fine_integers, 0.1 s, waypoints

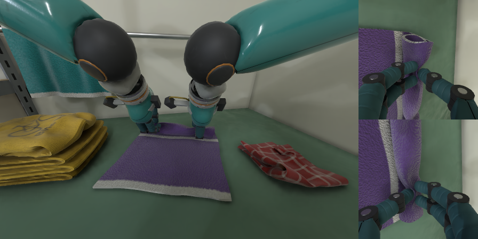R 533 -59 907, 66 -7 -75, 74 -7 66, 0, tips 0 -15 145, 12 3 146, -12 2 147. L 539 75 911, 66 -8 -75, 74 -8 66, 0, tips 0 8 146, 12 -9 147, -12 -8 147. Base. Head 0 24. Camera 201 0 1072, 91 0 -41, 0 -100 0
53268,-5888,90681,18701,16970,6396,4,0,-1465,14456,1151,295,14621,-1151,202,14662,53925,7470,91118,18824,16790,6286,0,0,848,14643,1151,-866,14700,-1152,-802,14683,0,0,0,-15,4183

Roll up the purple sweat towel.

51798,-5721,90147,17939,16315,7110,0,0,-572,14121,1152,-448,14259,-1152,-599,14225,52514,7631,90475,18085,16146,6967,0,0,-562,13974,1151,149,14244,-1151,110,14240,3,4,0,-15,4057
